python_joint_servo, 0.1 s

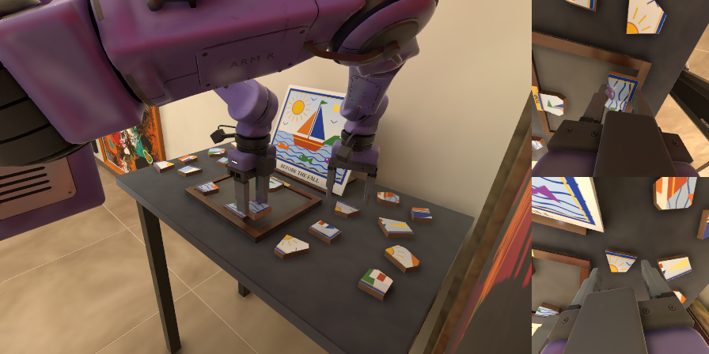R joints 110 34 41 76 -41 -71 24, 593 -278 850, 1 1 -100, 38 -93 -1, 73. L joints 112 -19 55 77 -35 -68 7, 408 -149 856, 0 0 -100, -100 -1 0, 47. Torso joints 729. Base. Camera 31 -531 1179, 66 60 -44, 68 -73 2
right.servo_j([1.925, 0.591, 0.720, 1.324, -0.721, -1.235, 0.424])
right.gripper.move(0.073)
left.servo_j([1.959, -0.326, 0.953, 1.338, -0.615, -1.184, 0.117])
left.gripper.move(0.047)
torso.move(0.729)
base.move(0.000, 0.000, 0.000)

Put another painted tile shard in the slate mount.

right.servo_j([1.908, 0.587, 0.721, 1.296, -0.724, -1.237, 0.401])
left.servo_j([1.911, -0.338, 0.982, 1.304, -0.664, -1.212, 0.164])
left.gripper.move(0.041)
base.move(0.000, 0.000, 0.001)
